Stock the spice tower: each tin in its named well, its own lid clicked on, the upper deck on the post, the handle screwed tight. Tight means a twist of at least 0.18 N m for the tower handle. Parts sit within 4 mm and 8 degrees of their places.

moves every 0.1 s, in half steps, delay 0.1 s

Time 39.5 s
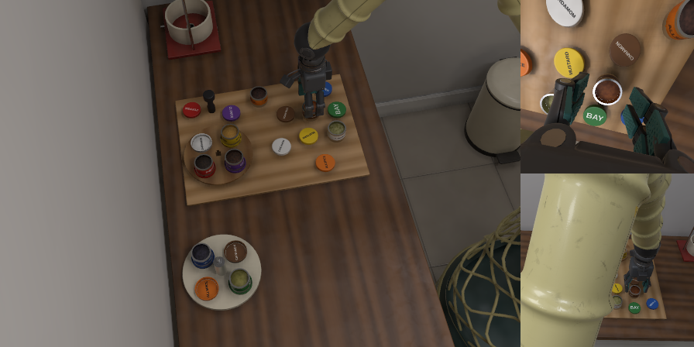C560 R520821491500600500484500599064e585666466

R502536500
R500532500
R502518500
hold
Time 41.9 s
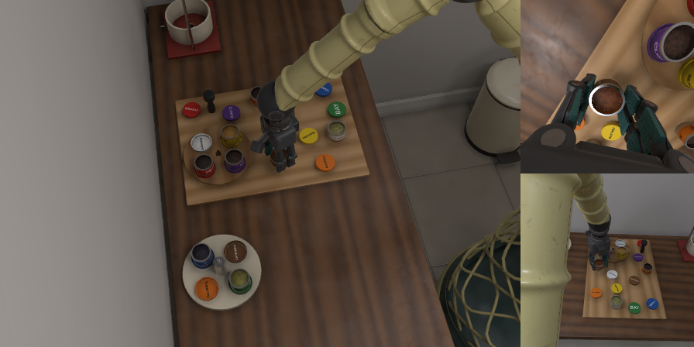C560 R496819442500600501449500586045e576672438

R450500402498478500500
R450500404498478502500
R452500404500478502500
R452500402500478500500
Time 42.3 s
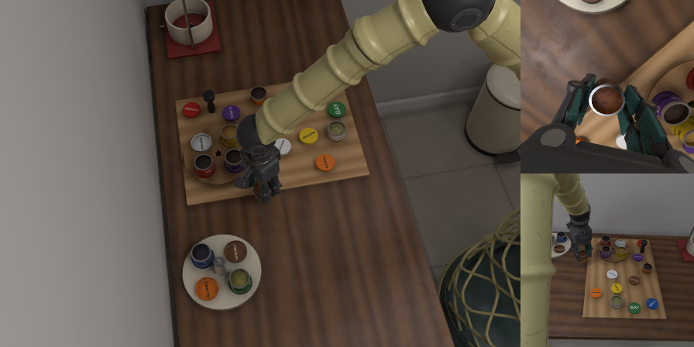C560 R485819421500600500435500576045e571679429

R452500402498480500500
R450504404498480502500
R454506410498480502500
R465510426500482500500
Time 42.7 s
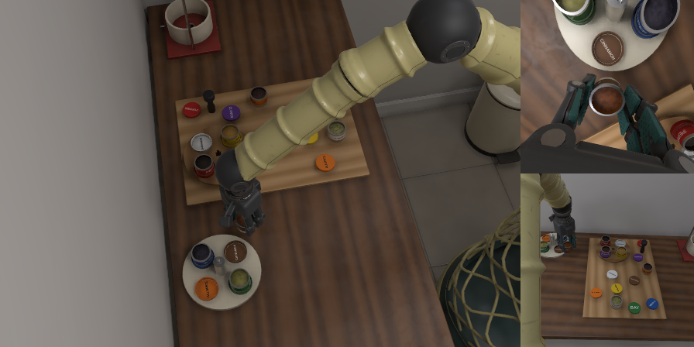C560 R474819400501600500424500565045e565687420

R476512449500488502500
R487508475498494502500
R496500494
hold
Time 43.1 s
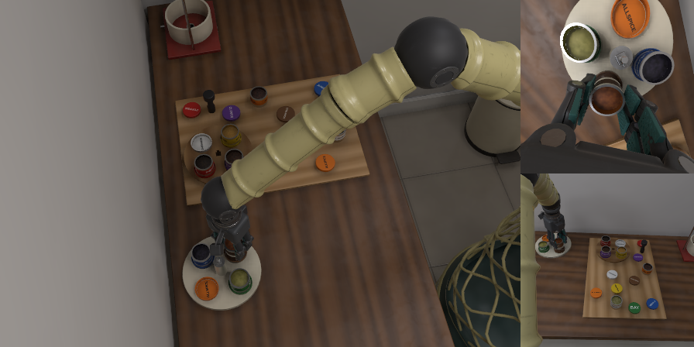C560 R470821390500600500419500558045e563692417

hold
R502514498
R502528500
R500532500
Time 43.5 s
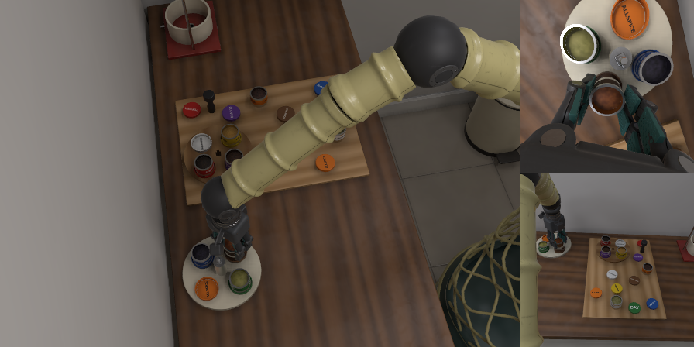C560 R470823390500600500419500559045e562693416

R500526500
R502514500
hold
hold
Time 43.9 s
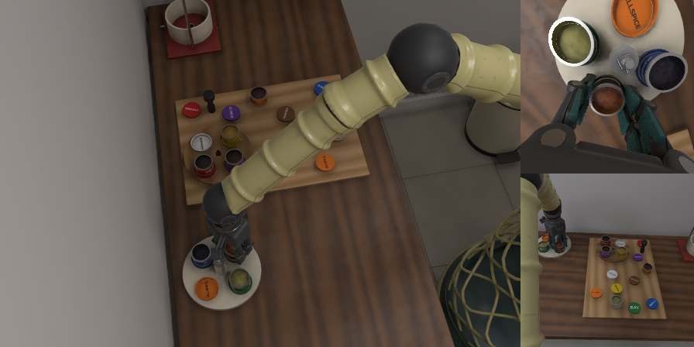C560 R470828390500600500419500559046e560695416

hold
R500500500500500500518
hold
hold
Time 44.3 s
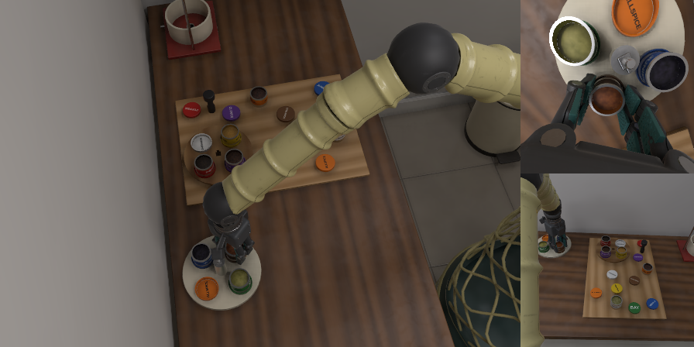C560 R470828391500600500419500559058e560695416

hold
R500496500
R502478500
R506460506
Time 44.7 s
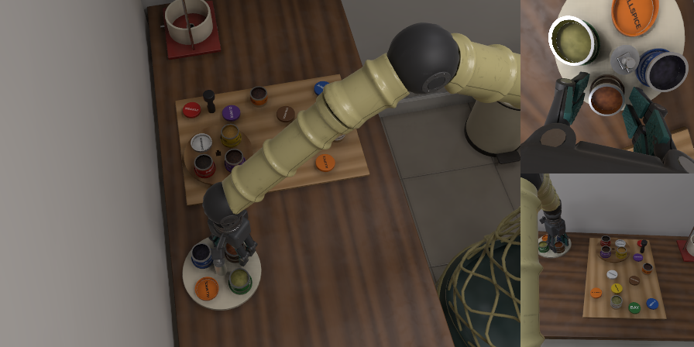C560 R470827391500600500419500559064e561694417

R523448527
R542450550e537444526
R555466567e540444534
R563486577e536450544
